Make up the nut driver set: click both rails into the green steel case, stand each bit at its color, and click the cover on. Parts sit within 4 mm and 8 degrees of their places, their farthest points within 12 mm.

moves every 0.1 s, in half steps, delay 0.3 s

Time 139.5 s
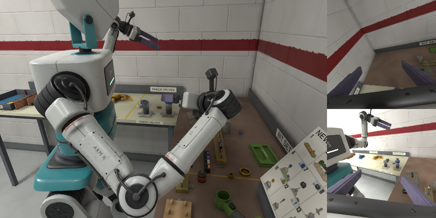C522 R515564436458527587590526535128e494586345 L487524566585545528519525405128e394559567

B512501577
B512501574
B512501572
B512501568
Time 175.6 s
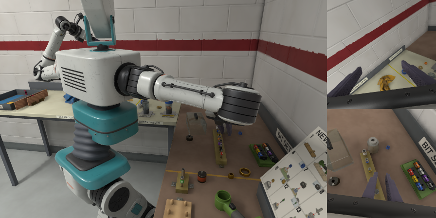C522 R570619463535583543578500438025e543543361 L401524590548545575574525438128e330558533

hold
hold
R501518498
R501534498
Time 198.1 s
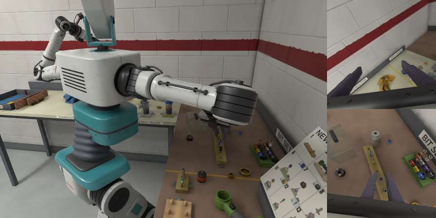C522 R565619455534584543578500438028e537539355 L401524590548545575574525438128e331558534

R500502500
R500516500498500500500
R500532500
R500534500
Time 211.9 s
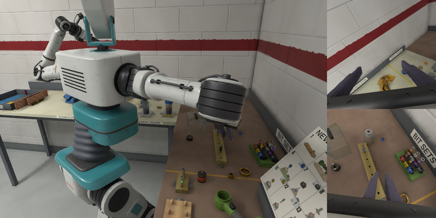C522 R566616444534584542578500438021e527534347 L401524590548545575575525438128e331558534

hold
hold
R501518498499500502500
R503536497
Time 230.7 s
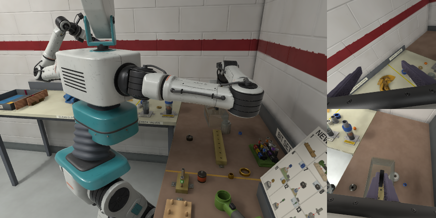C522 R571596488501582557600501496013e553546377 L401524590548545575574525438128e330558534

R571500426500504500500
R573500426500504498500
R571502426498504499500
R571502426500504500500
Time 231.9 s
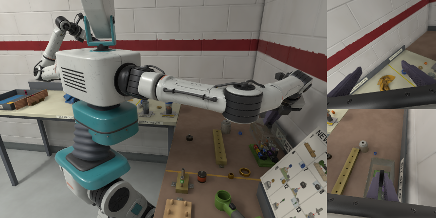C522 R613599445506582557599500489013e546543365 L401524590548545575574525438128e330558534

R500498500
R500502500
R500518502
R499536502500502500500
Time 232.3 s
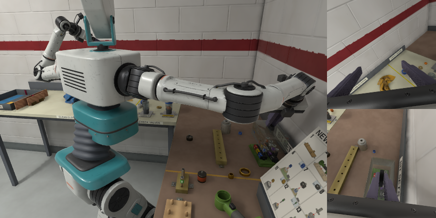C522 R613600444506582556599500489013e546543365 L401524590548545575574525438128e330558534

R498546500
R500546498
R500538500
R500528500
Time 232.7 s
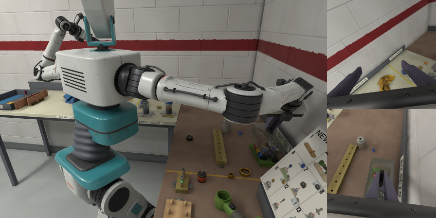C522 R613607445507582556599500488013e546544365 L401524590548545575574525438128e330558534

R500514500
R498502500
hold
hold
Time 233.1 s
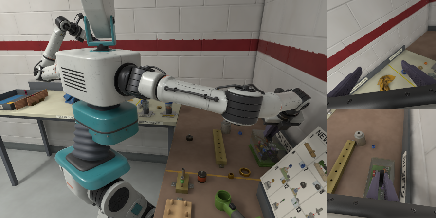C522 R613613444507582556599500488013e546545366 L401524590548545575574525438128e330558534

R500502498500500502500
R500506498
R500514500
R500522500
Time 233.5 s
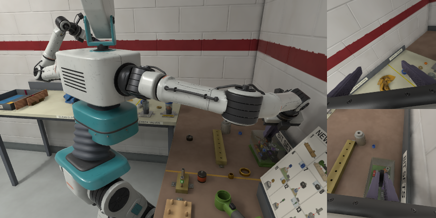C522 R613613444507582556599500488013e547545366 L401524590548545575574525438128e330558534

R500528498
R499528496
R499536494498498500500
R499546494
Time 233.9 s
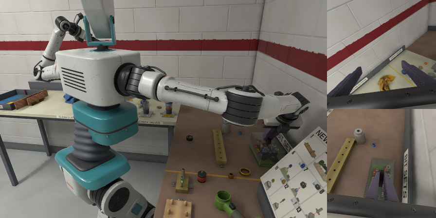C522 R613617444506582557599501488013e547546367 L401524590548545575574525438128e331558534

R499548494
hold
hold
R499522496
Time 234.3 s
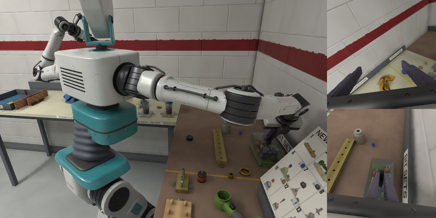C522 R613617444507582557599500488013e547547367 L400524590548545575575524438128e330558533

R500500498
R500496500
R500494500
hold
hold
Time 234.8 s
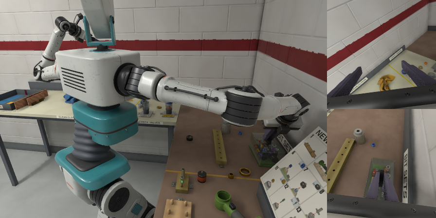C522 R613617444507582557599500488013e547546366 L401524590548545575574525438128e331558534

R500498500500500500500
hold
hold
hold
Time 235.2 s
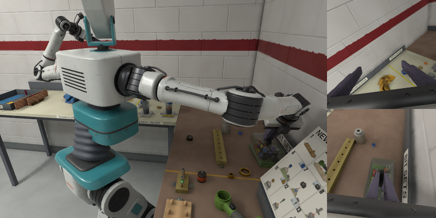C522 R614617444506582557599500489013e547546367 L401524590548545575574525438128e331558534

R498500500500500500515
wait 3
R500500500
hold
hold
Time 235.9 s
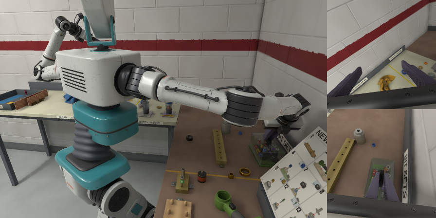C522 R613617445506582557599500489028e547546367 L401524590548545575574525438128e330558534

hold
R499472496496500501500
R498444492496500501540
R499432486498500500540
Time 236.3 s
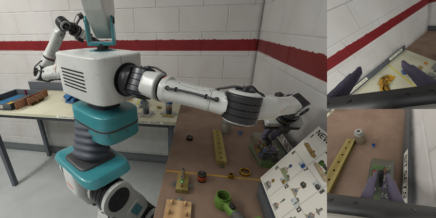C522 R614617445506582557599500489028e547546367 L401524590548545575574525438128e330558534

R498434482500500500540
R497446480500500500540
R496460482500500500527
R500478490
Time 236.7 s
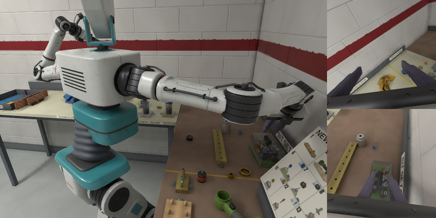C522 R613603442506583556599500489058e545543364 L401524590548545575574525438128e330558534

hold
hold
hold
hold
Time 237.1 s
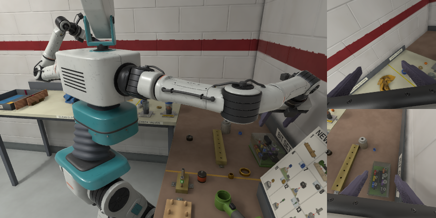C522 R613597439506583556599500489085e544542363 L401524590548545575574525438128e330558534

hold
hold
hold
hold
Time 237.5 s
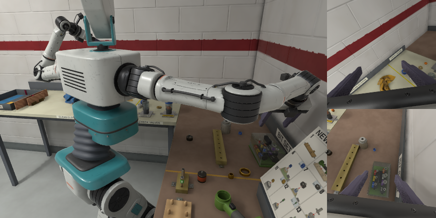C522 R613597439506583556599500489085e544542363 L401524590548545575574525438128e330558534

hold
hold
hold
hold
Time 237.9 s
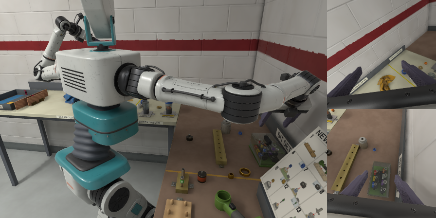C522 R613598439506583556599500489085e544542363 L401524590548545575574525438128e330558534

done
